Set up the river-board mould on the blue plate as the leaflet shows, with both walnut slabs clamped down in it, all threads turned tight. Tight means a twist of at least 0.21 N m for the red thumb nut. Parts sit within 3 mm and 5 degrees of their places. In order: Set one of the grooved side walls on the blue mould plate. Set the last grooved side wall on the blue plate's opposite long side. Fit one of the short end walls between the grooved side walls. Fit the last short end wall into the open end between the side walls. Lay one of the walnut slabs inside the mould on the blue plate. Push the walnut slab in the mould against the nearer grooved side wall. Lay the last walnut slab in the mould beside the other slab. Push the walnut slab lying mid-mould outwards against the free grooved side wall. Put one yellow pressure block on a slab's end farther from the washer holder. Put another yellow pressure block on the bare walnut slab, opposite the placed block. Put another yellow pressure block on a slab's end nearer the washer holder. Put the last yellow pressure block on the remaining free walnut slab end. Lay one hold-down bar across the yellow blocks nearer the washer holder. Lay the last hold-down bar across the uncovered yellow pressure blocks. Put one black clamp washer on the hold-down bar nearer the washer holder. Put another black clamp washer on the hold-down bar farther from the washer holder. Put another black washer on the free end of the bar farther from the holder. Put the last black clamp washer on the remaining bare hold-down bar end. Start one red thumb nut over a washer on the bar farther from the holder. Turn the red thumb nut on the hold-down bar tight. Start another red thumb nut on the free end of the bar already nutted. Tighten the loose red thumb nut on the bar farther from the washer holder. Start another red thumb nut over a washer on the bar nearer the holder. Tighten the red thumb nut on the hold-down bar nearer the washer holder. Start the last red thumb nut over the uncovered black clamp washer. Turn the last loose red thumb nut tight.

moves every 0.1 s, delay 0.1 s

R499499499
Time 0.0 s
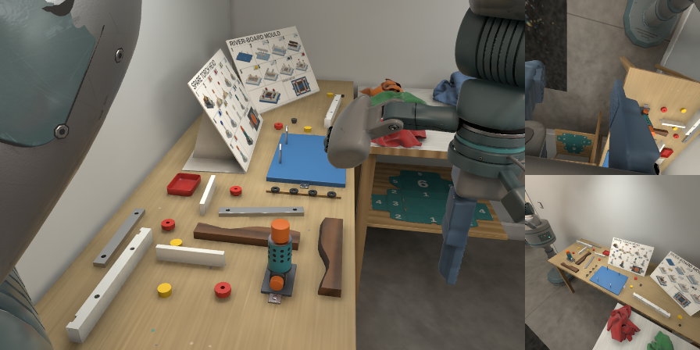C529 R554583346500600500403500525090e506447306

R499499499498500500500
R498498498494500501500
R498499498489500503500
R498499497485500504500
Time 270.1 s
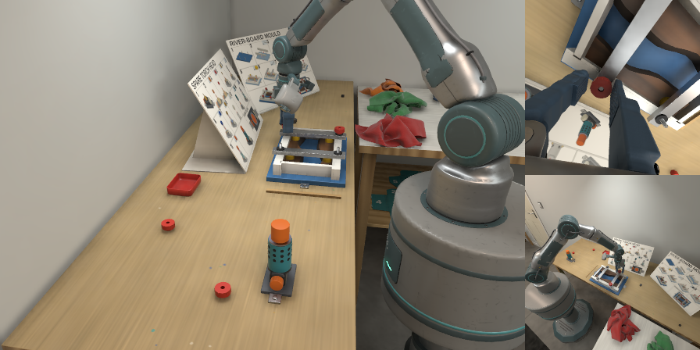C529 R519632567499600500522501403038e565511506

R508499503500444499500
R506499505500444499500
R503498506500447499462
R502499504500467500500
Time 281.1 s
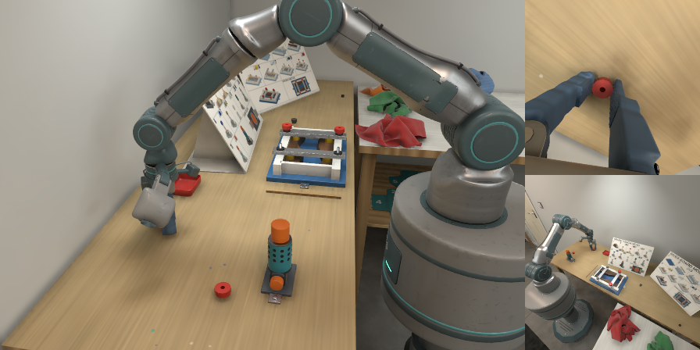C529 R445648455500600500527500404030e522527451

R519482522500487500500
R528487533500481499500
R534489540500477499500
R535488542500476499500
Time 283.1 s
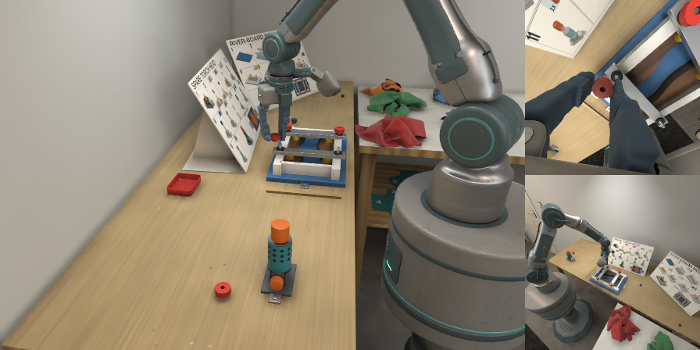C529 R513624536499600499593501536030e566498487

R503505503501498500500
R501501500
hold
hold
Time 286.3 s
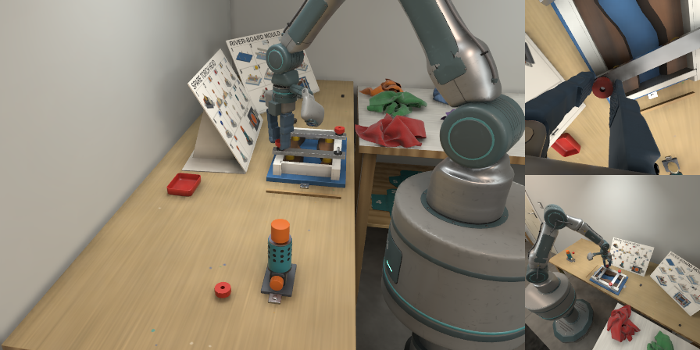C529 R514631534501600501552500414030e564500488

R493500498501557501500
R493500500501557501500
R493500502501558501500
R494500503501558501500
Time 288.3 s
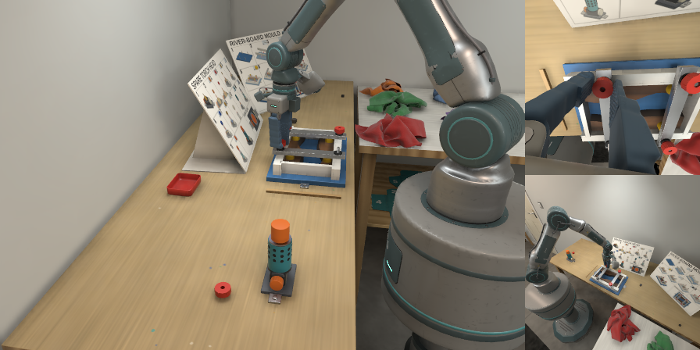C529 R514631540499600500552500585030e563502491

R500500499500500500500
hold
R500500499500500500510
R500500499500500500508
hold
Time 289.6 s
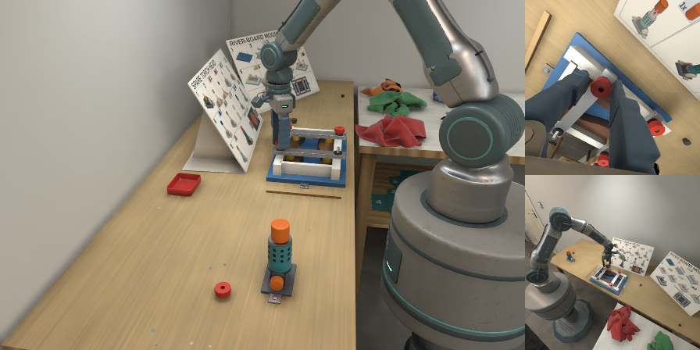C529 R511631541501600500464500593038e562503492

R494498493500441500500
R496499492500441500500
R498499491499441501500
R500498491499442501500
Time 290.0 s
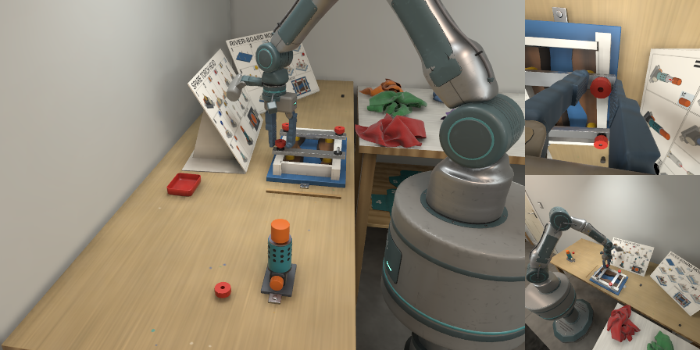C529 R508631538501600500404500530038e560503491

R502498490500442500500
R504499490500441500500
R505499491499441500500
R507499493499442500500
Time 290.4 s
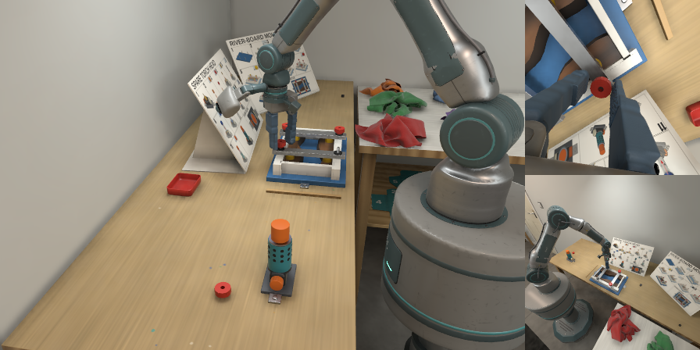C529 R509631534500600501417500444038e561502489

R508498494499442500500
R509498496500441499500
R510499498500441499500
R510499500499441500500
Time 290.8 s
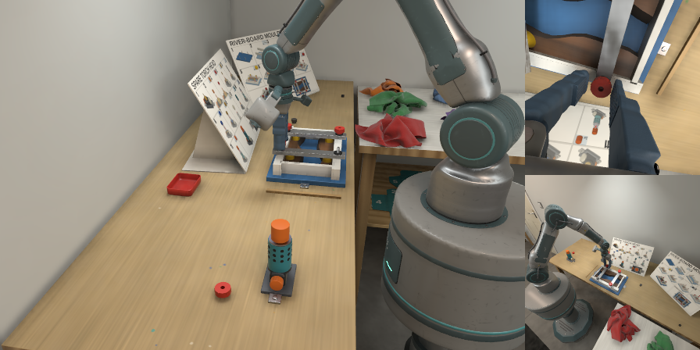C529 R512631532500600501492501400038e562500487

R509499502499441500500
R508498503500442499500
R507498505500442499500
R506498506500441500500
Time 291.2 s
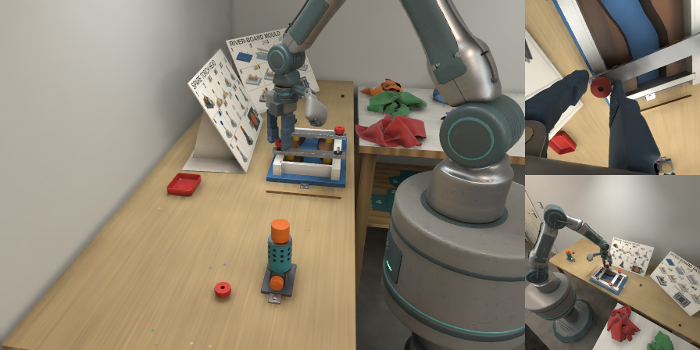C529 R515631534500600500573500431038e564499488

R504499508500441500500
R502499508500441500500
R499499507501441500500
R497499505501446500462
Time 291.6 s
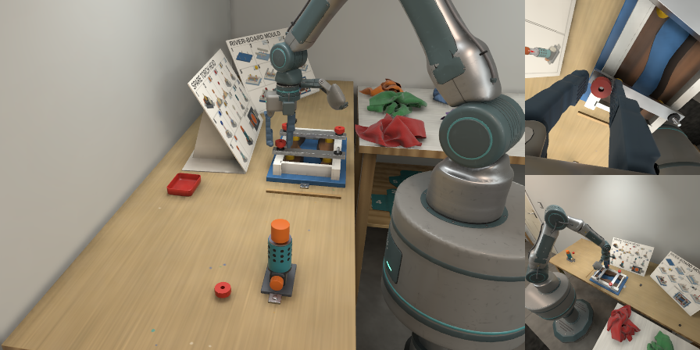C529 R516631537499600499599501514038e565500490

R498498503501466500500
hold
R500499499500499500500
R501499499500505500500
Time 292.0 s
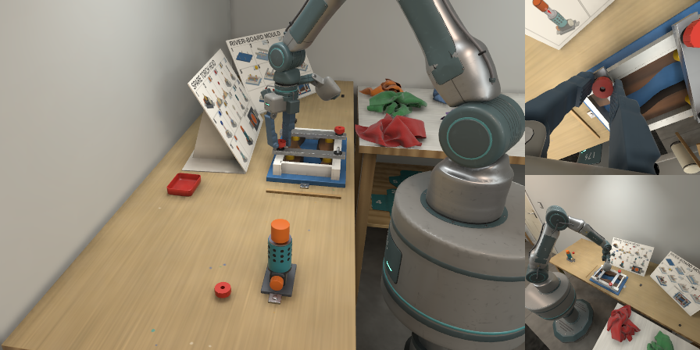C529 R515631539500600500585500553030e564501491

R502499496500526500500
R502499493501548500500
R502499492501557500500
R500499492500558500500
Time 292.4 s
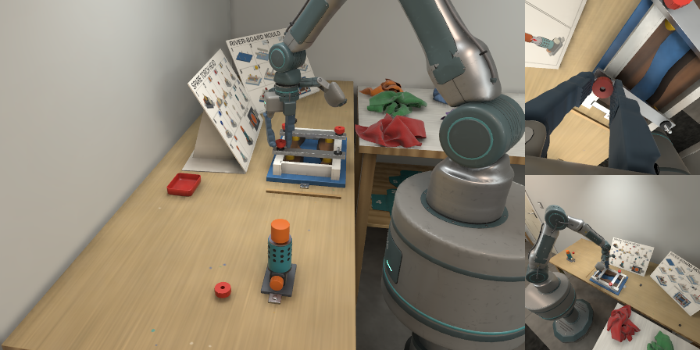C529 R516631537500600501600500507030e564500490

R499499492500558501500
R497499492500559501500
R496499493500559501500
R495499494500559501500
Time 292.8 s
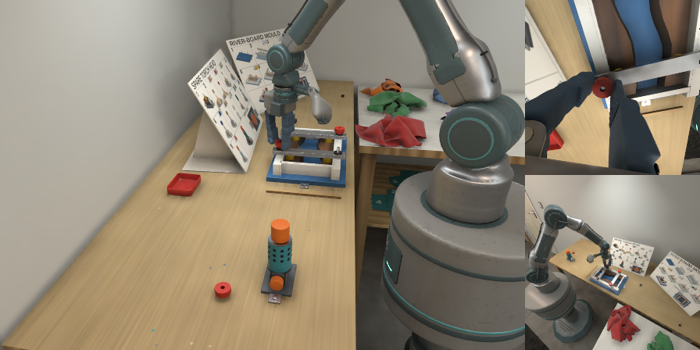C529 R515631534501600501568500427030e564500488

R494499496500559501500
R493499498500559501500
R493499499501558501500
R494499501501558501500
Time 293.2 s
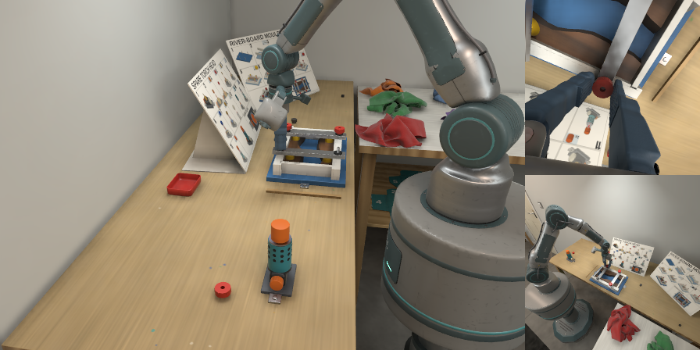C529 R512631533501600500485500401030e562501488

R494499502501559501500
R495499504502559501500
R496499505502559501500
R498499506502559500500
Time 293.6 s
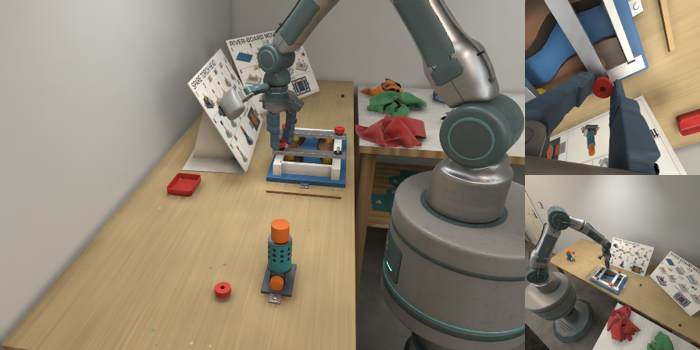C529 R509631535500600499414500450030e561502489

R499499506502559500500
R501499506502558500500
R503499506502558500500
R504499505501559499500
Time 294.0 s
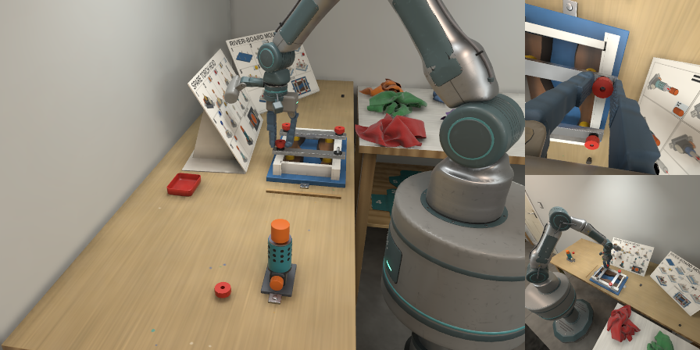C529 R509631538499600499407500536030e561503491

R506499504501559499500
R507499503501559499500
R507499502501559499500
R508499500501559499500
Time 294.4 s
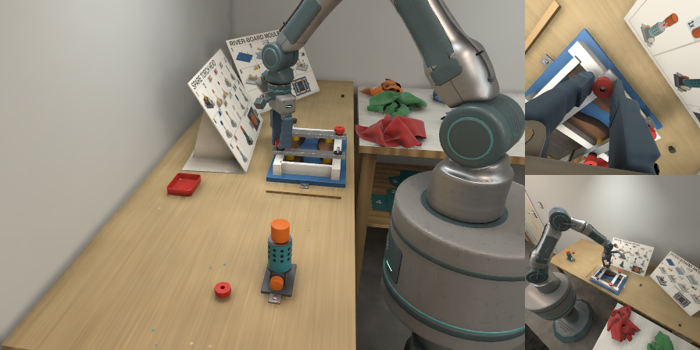C529 R511631540499600500470500595030e562503492

R508499498500559499500
R507499497500554499510
R504499497500533499508
R502499498500512499500
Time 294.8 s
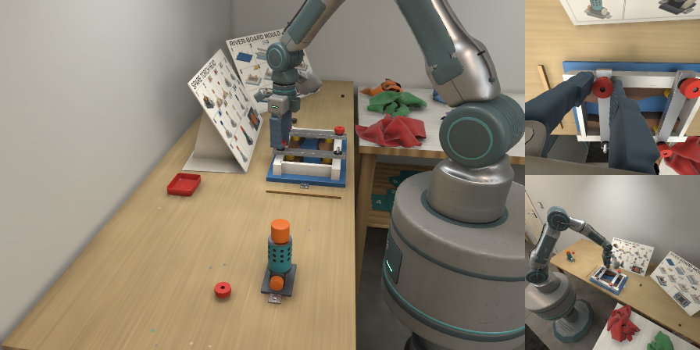C529 R514631540499600501550500587037e563502491

hold
hold
hold
R498498500500474500500
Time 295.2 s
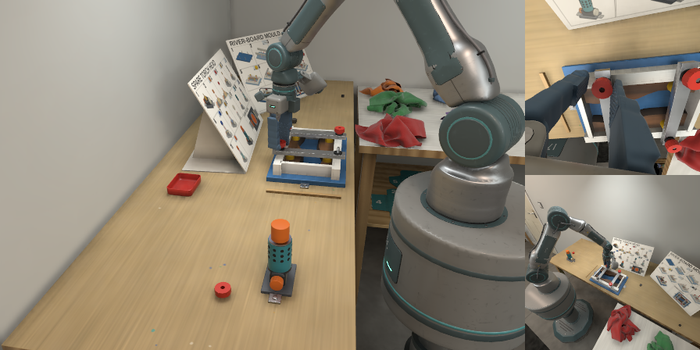C529 R514631540500600500554500584038e563502491

R495498502499449500500
R492499502499440500500
R492499499500441500500
R492498496500441500500
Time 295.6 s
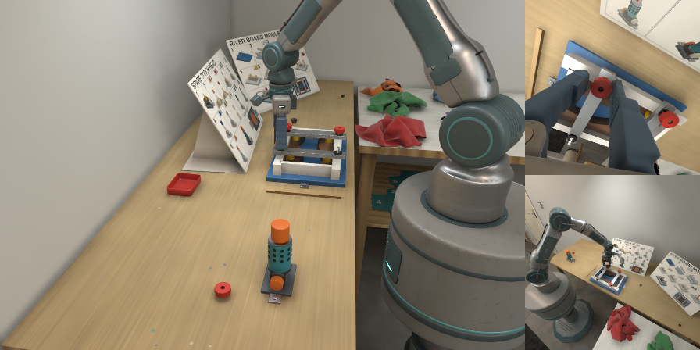C529 R511632541500600499485501599038e562503492

R493498494500441501500
R495499493500441501500
R496498492500442501500
R497498491500442500500
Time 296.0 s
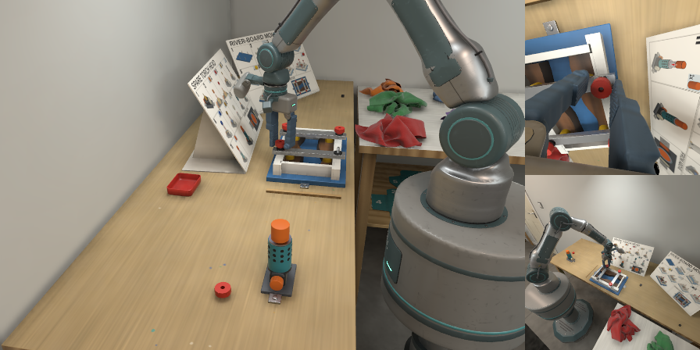C529 R508631539500600500414500550038e560504491

R500499491500441500500
R502499490499441500500
R504498490499441500500
R505498491499441500500
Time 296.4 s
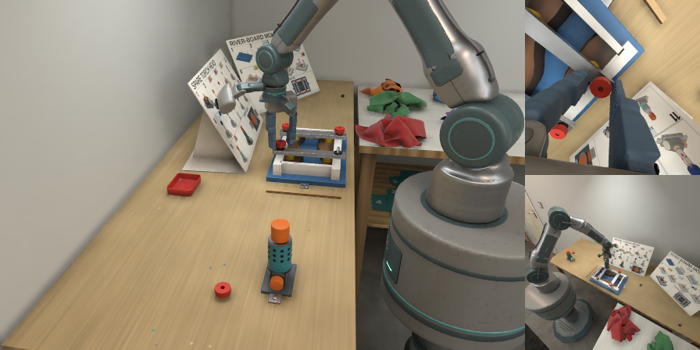C529 R508631535500600500407501464038e560502489

R507499493499442500500
R508499495499442500500
R510498496500441500500
R510499497500441500500
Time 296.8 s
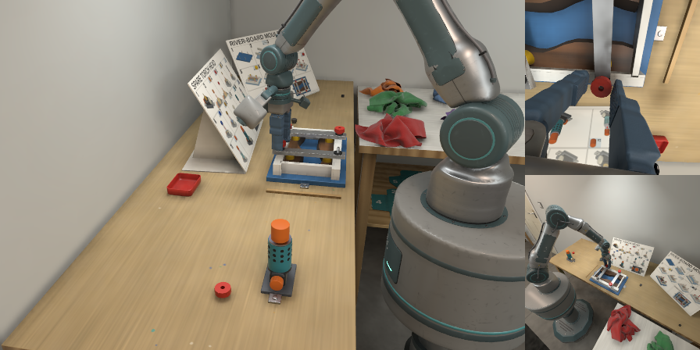C529 R511631533500600500470500405038e562501488

R509499499500442499500
R509499502500442499500
R509498504499441499500
R508498506499441499500
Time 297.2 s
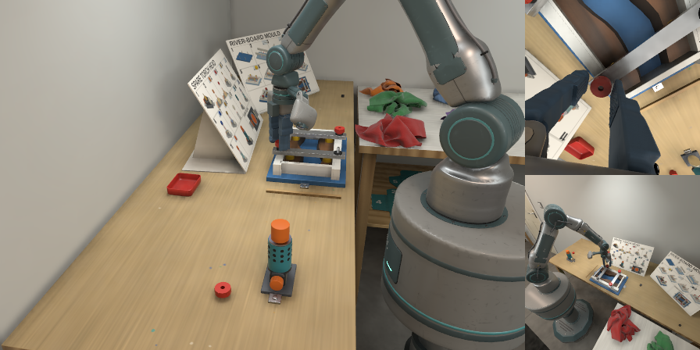C529 R515631533500600501556501417038e564499487

R505499507500441500500
R503499507500441500500
R502498507501441500500
R500499507501442500500
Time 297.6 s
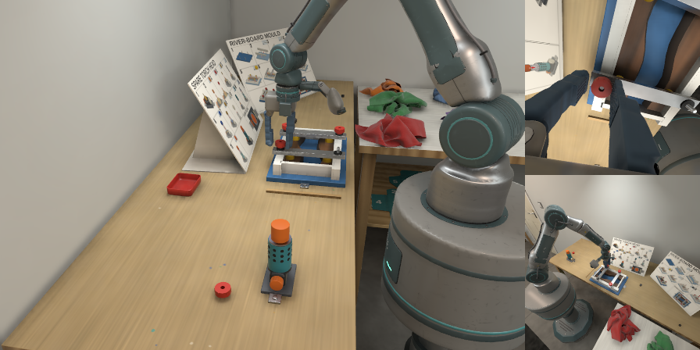C529 R516631536499600500600501492038e565500489

R498499506500446500462
R497499503500466499500
R499498500501488500500
hold
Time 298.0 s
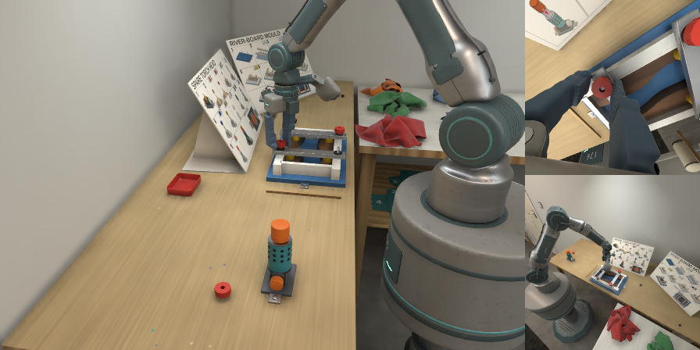C529 R515631539500600499585500553031e564501491

R501498499
hold
R501498498500505500500
R502498496500525500500
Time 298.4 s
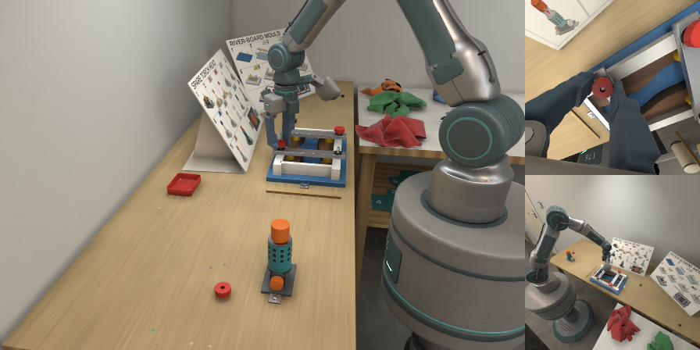C529 R515631539500600500585500552030e564501491

R503498493500547501500
R502498491500557501500
R500498491500558500500
R498498491500559501500
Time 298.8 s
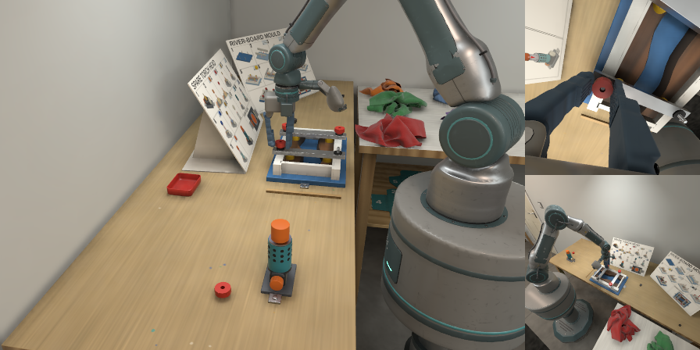C529 R516632536500600501599500485030e564500489

R497498492500559501500
R495498493500558501500
R494498494500559502500
R493498496500559502500
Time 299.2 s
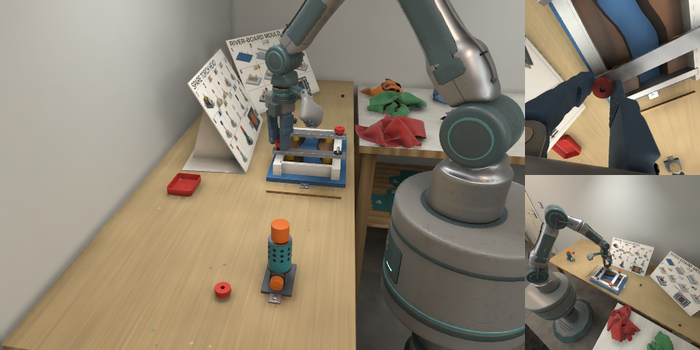C529 R514632533501600500550500414030e563500488

R493498497501558502500
R493498499501558501500
R493498501501559501500
R494498503501559501500
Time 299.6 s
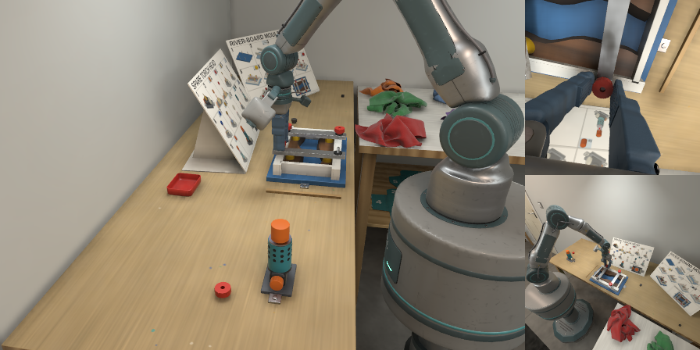C529 R511632533501600499464500407030e562501488

R495498504502559501500
R496498505502559500500
R498498506502558500500
R499498506501558500500
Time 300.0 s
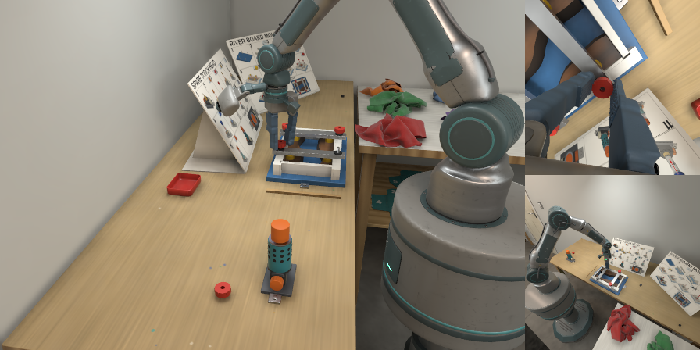C529 R509632535500600499404500470030e561502490

R501498507501559500500
R503498506501559500500
R504498506501559499500
R506498505501559499500
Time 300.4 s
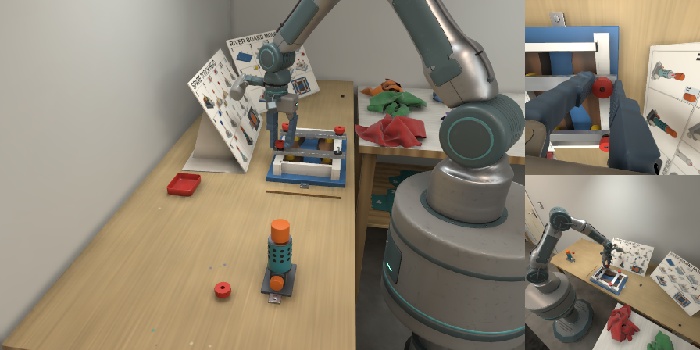C529 R509632539499600499417500556030e561503491

R507498503501559499500
R508498502501558499500
R508498500501558499500
R508498498501559499500
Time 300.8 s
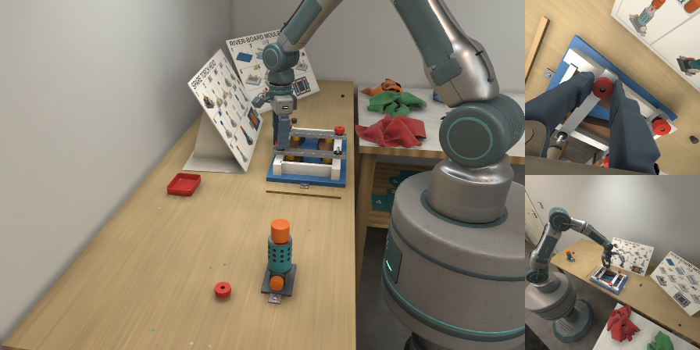C529 R512632540499600500492500600030e562503492

R508498497500555499510
R505498497500534499508
hold
R501498499500501499500
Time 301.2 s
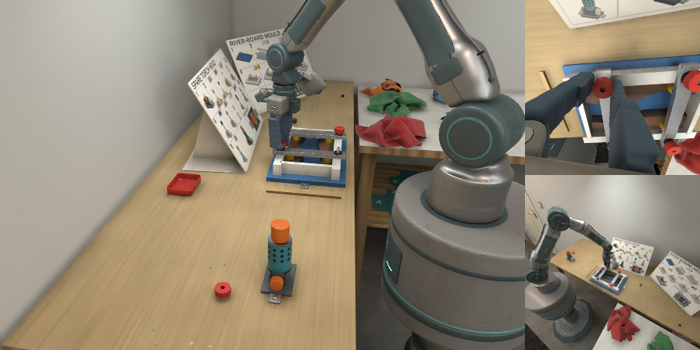C529 R514632540499600500553501585034e563502492

hold
hold
R497499501500475500500
R494499502500450500500
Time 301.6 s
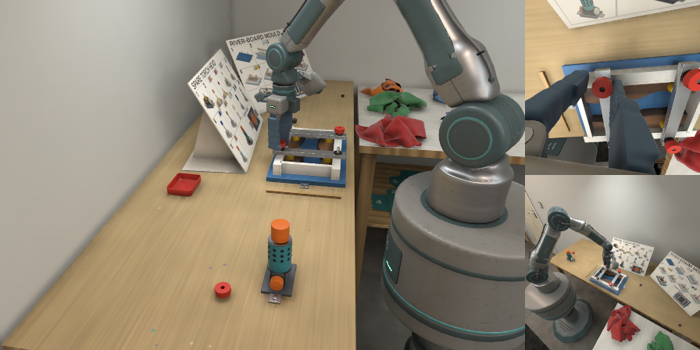C529 R514632540500600500549500587038e563502492

R493499501500441500500
R493498499500441500500
R493498497500441500500
R493498495500441501500
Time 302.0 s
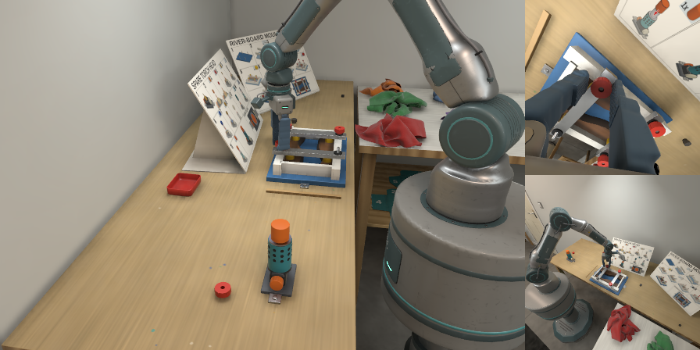C529 R510632541501600500464500593038e561503492

R494499493500442501500
R496499491500442500500
R498498491499441500500
R500498491499441500500
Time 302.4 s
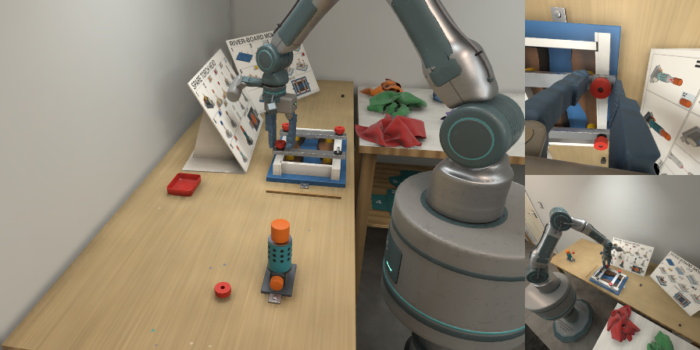C529 R508632538501600501405500530038e560503491

R502499490499441500500
R504499490499441500500
R505498491499442500500
R507498493499442500500
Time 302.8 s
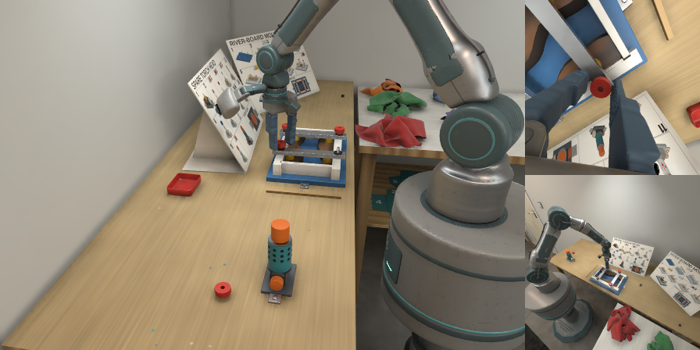C529 R509632534500600500417501444038e560502489

R508499494499441500500
R509499496500441500500
R510499498500442500500
R510498500499442500500
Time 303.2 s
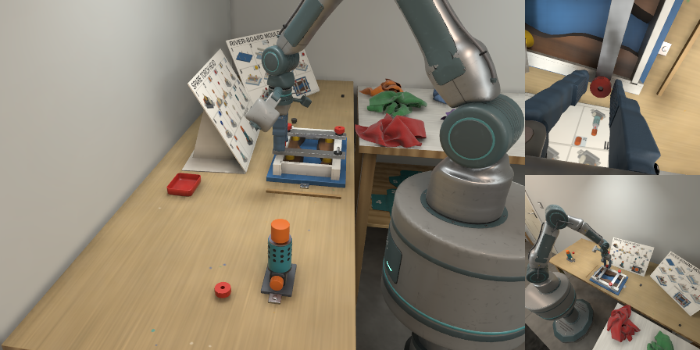C529 R512632532500600501492501400038e562500487

R509498502499441499500
R508498504500441499500
R507499505500441500500
R506499506500441500500
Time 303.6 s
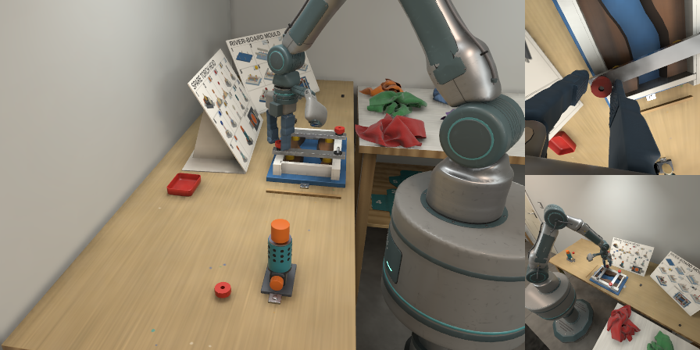C529 R515632534500600500573500432038e564500488

R504499507500442500500
R502498508501442499500
R499499508501441499500
R497499506500445500462
